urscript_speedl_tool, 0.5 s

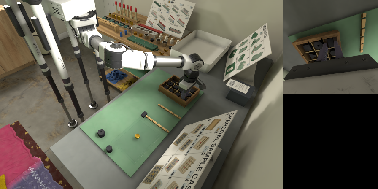R 253 664 629, 0 100 0, -70 0 -72, 23. Base. Camera 1526, 1 72 69, 100 -2 0

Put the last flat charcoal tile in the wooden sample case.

speedl(in_tool([-0.066, 0.162, -0.058, 0.00, 0.01, -0.09]), a=5)
rq_move(203)
set_base([0.000, 0.000, 0.000])
